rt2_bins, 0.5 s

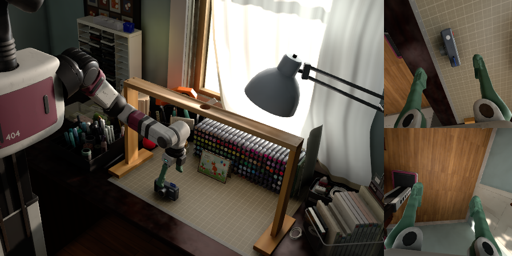R 289 -442 691, 20 -23 -95, -9 -97 22, 100. L 226 473 120, -14 3 -99, 4 100 2, 100. Camera 919 -517 1053, -45 73 -51, 83 56 7

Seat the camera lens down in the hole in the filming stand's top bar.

0 128 128 128 128 128 128 0 133 138 120 124 182 136 0
